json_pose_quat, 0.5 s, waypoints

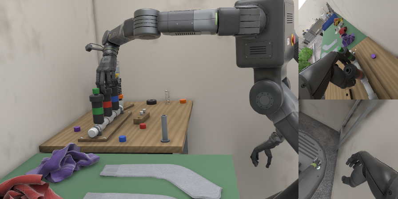R 59 -280 477, 0 0 -100, 100 0 0, 40, tips 15 20 124, 21 74 126, 4 75 125, -12 75 122, -28 77 109. L 563 303 959, 0 0 -100, 34 -94 0, 51, tips 16 -13 125, 24 -79 126, 6 -79 126, -10 -40 66, -21 -39 59. Base. Camera -281 1353 1180, 51 -84 -20, -86 -51 -6
{"right": {"position": [0.059, -0.280, 0.477], "rotation": [0.001, 0.707, 0.707, 0.002], "gripper": 0.040, "thumb": [0.015, 0.020, 0.124], "index": [0.021, 0.074, 0.126], "middle": [0.004, 0.075, 0.125], "ring": [-0.012, 0.075, 0.122], "little": [-0.028, 0.077, 0.109]}, "left": {"position": [0.563, 0.303, 0.959], "rotation": [0.002, 0.985, 0.171, 0.001], "gripper": 0.051, "thumb": [0.016, -0.013, 0.125], "index": [0.024, -0.079, 0.126], "middle": [0.006, -0.079, 0.126], "ring": [-0.010, -0.040, 0.066], "little": [-0.021, -0.039, 0.059]}, "base": [0.000, 0.000, 0.000]}

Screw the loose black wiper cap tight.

{"right": {"index": [0.021, 0.075, 0.126]}, "left": {"position": [0.564, 0.305, 0.959], "rotation": [0.000, 0.988, -0.152, 0.001], "gripper": 0.033, "thumb": [0.016, -0.027, 0.123], "index": [0.023, -0.071, 0.124], "middle": [0.006, -0.071, 0.123], "ring": [-0.010, -0.040, 0.063], "little": [-0.021, -0.039, 0.057]}}
